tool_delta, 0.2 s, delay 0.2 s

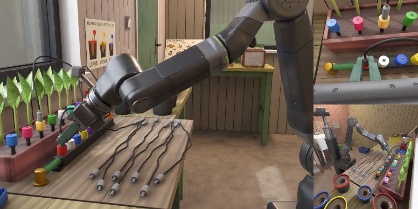R -223 244 713, -70 71 14, 19 0 98, 11. Base. Camera 314, 0 22 98, 100 0 0

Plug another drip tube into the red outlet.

R497500504500499500513 B500500500
